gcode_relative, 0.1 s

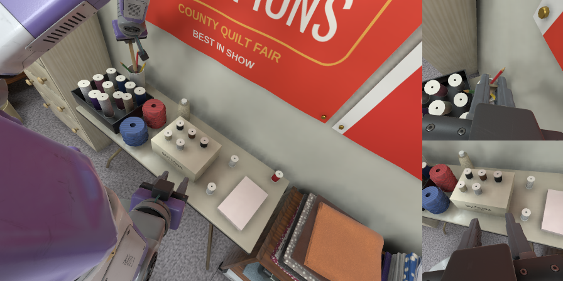R 351 106 210, 32 73 -60, 92 -39 0, 39. L 212 656 237, -20 69 -69, 96 28 1, 13. Camera 345 -88 667, 20 55 -81, 98 -14 15

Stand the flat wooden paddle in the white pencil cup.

T1 G91 G1 X0.0 Y0.0 Z0.0 A0.0 B0.0 C0.0 S47.7
T2 G91 G1 X0.3 Y-0.4 Z-16.7 A0.0 B0.0 C0.0 S8.6
